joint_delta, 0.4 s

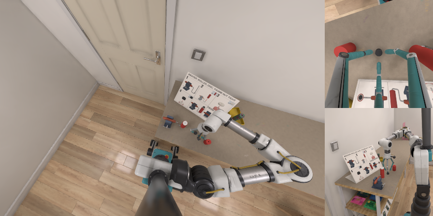R joints 126 68 -121 134 -85 80 -158, 352 -226 48, 0 0 -100, 76 65 0, 44, tips 0 -29 199, 25 14 200, -24 14 199. Torso joints 247. Base. Camera 147 6 945, 35 10 -93, 26 -97 -1

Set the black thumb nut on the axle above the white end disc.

R465492474496455462416501t500501500i500500500m500500500 B500500500
